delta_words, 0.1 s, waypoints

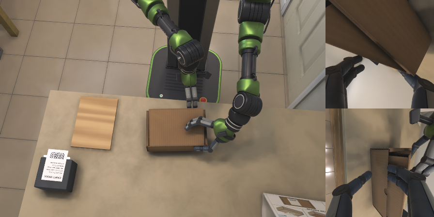R 89 1119 467, 8 73 -68, 10 -68 -72, 33, tips 0 -26 145, 12 24 146, -12 24 146. L 95 1101 326, -88 47 -8, 35 52 -78, 73, tips 0 46 145, 12 -46 146, -12 -42 147. Base. Camera 1193, -2 93 37, 100 2 0

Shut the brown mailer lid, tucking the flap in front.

R left 9 up 10 away 18 tipaway 0 open 4t500499500i500500500m500508501 L right 4 down 8 away 6 tipnear 9 cw 4 tipright 1 close 1t500501500i500504500m500499500 B500500500
